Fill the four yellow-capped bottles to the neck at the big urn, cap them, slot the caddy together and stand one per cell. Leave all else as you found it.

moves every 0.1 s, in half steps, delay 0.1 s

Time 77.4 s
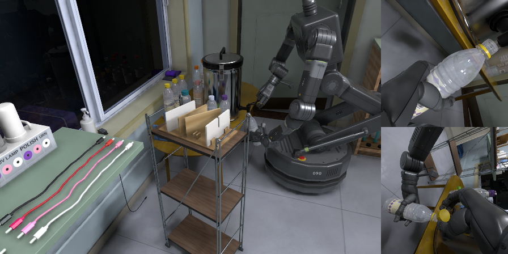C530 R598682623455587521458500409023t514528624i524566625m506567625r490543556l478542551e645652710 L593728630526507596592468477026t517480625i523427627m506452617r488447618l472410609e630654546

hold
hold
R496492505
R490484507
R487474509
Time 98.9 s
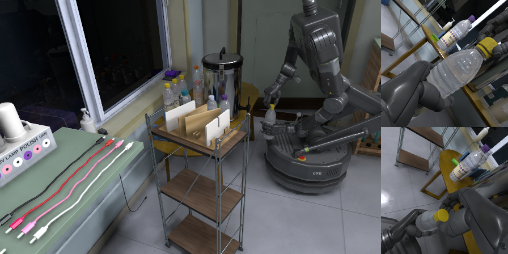C530 R613679613500600500408500460024t515528624i523566625m506566625r490543556l478542551e658659694 L606711620434498575575506566026t516480625i523427627m506453617r488448617l472411609e679654564

hold
hold
Rt502513497i500494499m500495498
R500498500500494500500t501504499i500498499m500498499
R500498500500468500500t500499500i500501500m500501500
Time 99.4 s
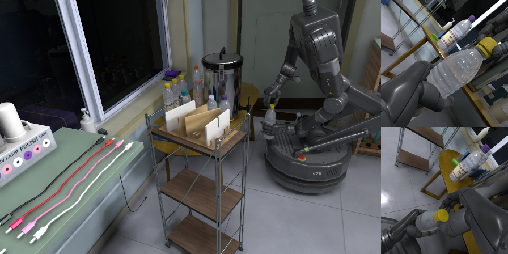C530 R613679613500600500408500460024t515528624i524566625m506566625r490543556l478542551e658659693 L606711620434498575575506566026t516480625i523427627m506453617r488449617l472411609e679654564

R500498500500436500500t500499500i499501500m500501500
R498498501500406500500t499499500i499502500m500502500e403464578 Li500502500
R499498503500388500500t499498500i500503500m500503500
R499498503500378500500t499498500m500503500
R501498502501376497500t499498500i500501500
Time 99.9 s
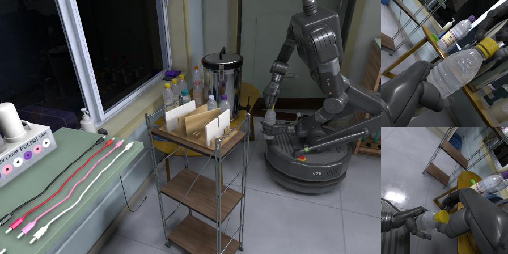C530 R613679612499600500444500417030t516524624i523569625m506569625r490543556l478542551e642653706 L606712620434498575575506566026t516480625i523427628m506453617r488449616l472411609e679654564

R500498500501378497500 L500496500499500498500
R499498503499376498500m500501500r500498502l500499502
R498498501499378498500t500499500i500501500r500499504l500499503
R498498501499376498500r500498507l501498506e411448439
R500498500501378497500l501499503
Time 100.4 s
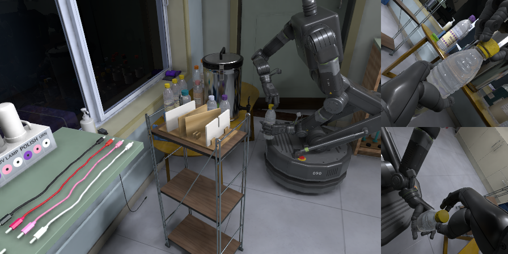C530 R613679613499600501532501405033t515523624i523570625m506571625r490542557l478542552e612635709 L606711620434498575575505566026t516480625i523427628m506453617r488449616l472411609e679654564

R502498499501378497500r500500504l501498503
R502496499501390497500r500500502l501499503
R502496499499408498500i500501500r500500502
R501498502500444500500r500500502l500500502
R501500502500476500500r500500502
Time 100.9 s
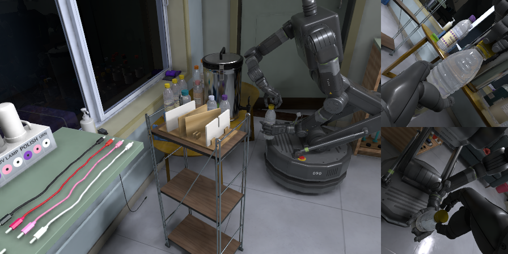C530 R613679613500600500598500479035t515522624i523571625m506572625r490541564l479539558e598627690 L606711620434498575575505566026t516480625i523427628m506453617r488449616l472411609e679654564

Rr500499501l500500501
hold
hold
hold
hold
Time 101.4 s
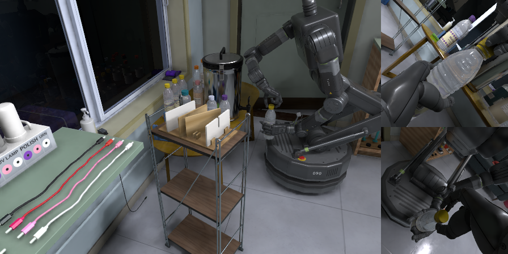C530 R613679613500600500599500490035t515522624i523572625m506572625r490540566l479539559e597626687 L606711620434498575575505566026t516480625i523427628m506453617r488449616l472411609e679654564

R503498501
hold
hold
hold
Rt500505500i500496500m500495500
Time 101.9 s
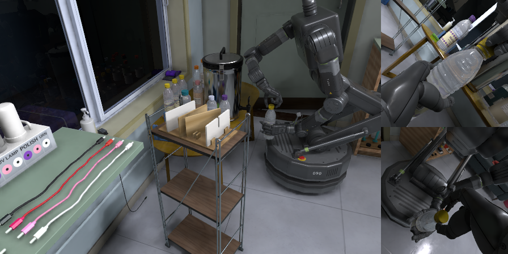C530 R613679613500600500599500490035t515522624i523572625m506572625r490540566l479539559e597626687 L606711620434498575575505566026t516480625i523427628m506453617r488449616l472411609e679654564

Rt500511500i500490500m500489500
Rt500512500i500489500m500488500
Rt500501500i500495501m500500499
Rt502514496i499498499m500496497r500500499l500500499
Rt503527490i499493496m500490494r500500497l500500497
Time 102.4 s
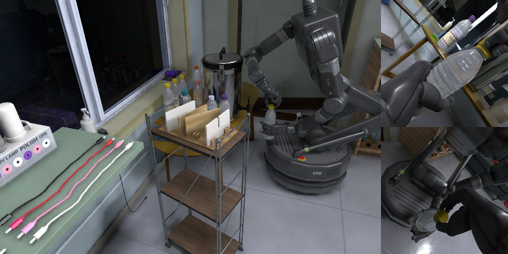C530 R613679613500600500599500489026t514525626i524565626m506565626r490540566l479539559e597626687 L606712620434498575575505566026t516480625i523427628m506453617r488449616l472411609e679654564

Rt504530488i498490495m499487494l501500497
Rt502522492i499491497m499489496r500500497
R503498501500514500500t502521493r500500497l501501498
R503498501500540500500l501500498
R503498501500570500500r500500497l500500498
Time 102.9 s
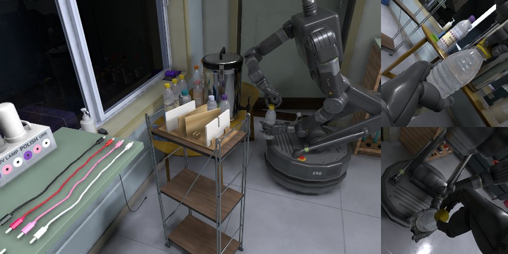C530 R613679613500600500599500487023t515528624i524567625m505566625r490540562l479539556e597627688 L606711620434498575575506566026t516480625i523427628m506453617r488449616l472411609e679654564

R502498499500590500500r500500497l500500498
R503498501500600500500t502524492i498489497m500487495l500500498
R503498501500604500500t503527489i498487496m500486494r500501498l500501498
R501498502498604501500t503531487i498486495m500484493
R502498499498604501500r499501499
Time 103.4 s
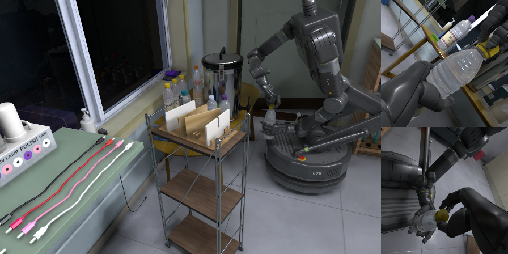C530 R613680613500600500567500426023t515528624i524566625m506566625r491540558l479540553e607633704 L606711620434498575575506566026t516480625i523427628m506453617r488449616l472411609e679654564

R502498499500598500500t503530488r499501499l500501499 L500498500498500496500
R502498499500588500500
R502498499501572502500
R502498499499556503500r500501499l500501499
R500498500501544502500
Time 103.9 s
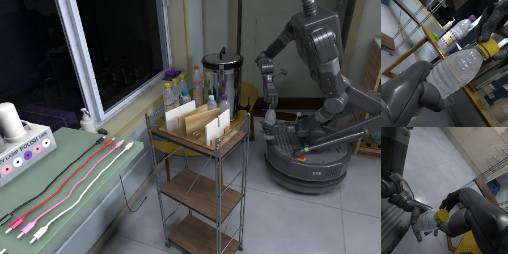C530 R613680613501600500502500400023t514529624i524566624m506566625r490541557l478541551e623642713 L606711620434499575575505566026t516480625i523427628m506453617r488449616l472411609e680654564

R500498500500540500500
R500498500500540500500t508530488i498487496r500501499
R502498499501540502500
R502498499501540502500
R500498500501538502500t511530488m499482493
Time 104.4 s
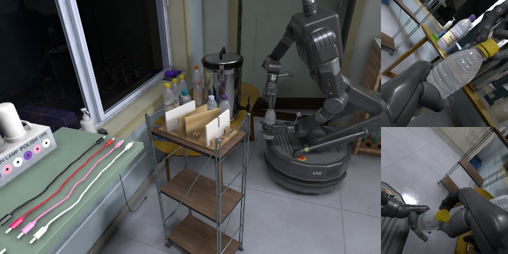C530 R613680613500600500463500407022t510529623i525565624m506568625r490543556l478542550e634648711 L606711620434499575575505566026t516480625i523427628m506453617r488449616l472411609e680654564

R500498500500540500500e537520480
R500498500500540500500
R500498500500534500500t514530488i497488496m499481492
R500498500501526502500
R500498500503518501500t516530487
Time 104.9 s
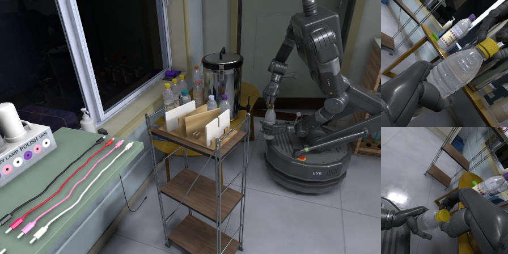C530 R613680613500600499438499422022t508530623i525564624m507568625r490543555l478542550e643653706 L606711620434499575575505566026t516480625i523427628m506453616r488449616l472411609e680654563

R500498500502516499500
R500498500500514500500t518531487
R500498500500514500500
R500498500500514500500
R500498500500516500500
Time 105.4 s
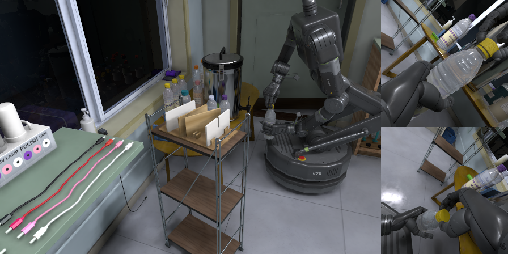C530 R613680613500600500428499431022t509529623i524564624m507568625r490543555l478542550e647655704 L606711620435499576576505565025t516480625i523427628m506454616r488450616l472411609e680654563

R500498500500516500500t518531487
R500498500500516500500
R500498500502516499500t519531486m498480491 L500498500500496500500
R500498500502516499500
R500498500500496500500 L500496500499500498500
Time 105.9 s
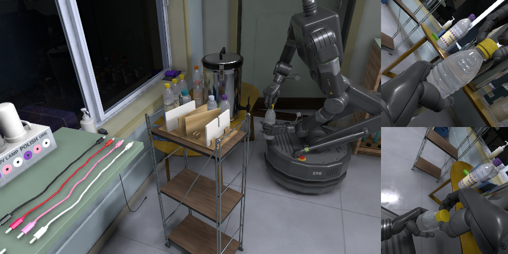C530 R613680613500600500420500439022t511529623i524564624m507568625r490543555l478542550e650656701 L606711620435499576576505565025t516480625i523427628m506454616r488450616l472411609e679654563

R500498500498492501500
Rt518531486i497488496
hold
hold
L500500500500498500500t500495500i500501500m500502499r500501499
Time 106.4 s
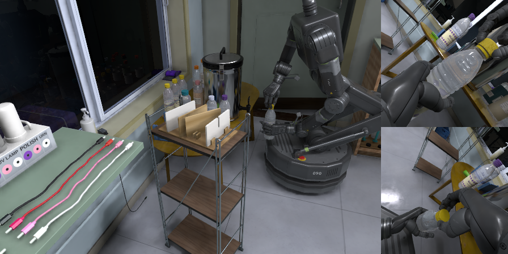C530 R613680613500600499422499437022t513529623i525565624m506568625r490543555l478542550e650656701 L606711620436499577576505564026t516481625i523427628m506454616r488450616l472411609e680654562

Lt500499500m500501500r500501500
Lt500501500i500499500m500499500r500499500l500499500
Li500498500m500499500r500498500
Rt512531487i496485495m499483493 Lt500499500i500498500m500498500r500498500
Rt505530488m500486494 Lt500499500i500498500m500497500r500498500l501499500
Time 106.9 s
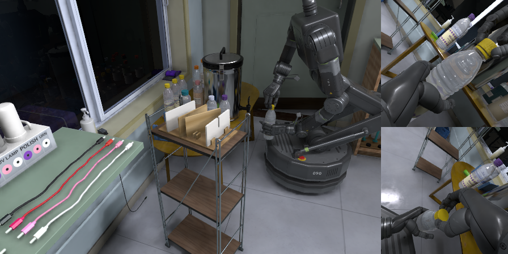C530 R613680613500600499422500438022t520529624i524566625m506566624r490543555l478542550e650656702 L606711620436499577577505564032t515485625i523425628m506453617r488449616l471410609e679654563

Rt497528489 Lt500503500i499494499m501488503r500492502l501496499
Rt495527489 Lt500508499i498491497m500472506r499477504l501492497
Rt494527489 Lt500513499i498487497m499471507r499468504l501489494
Rt492523492i500486496m501491496 Lt500519498i499488498m498476504r500471502l500490495
Rt490518494i500489497m501493497 Lt500522497i500488500m498478502r500479501l499492496
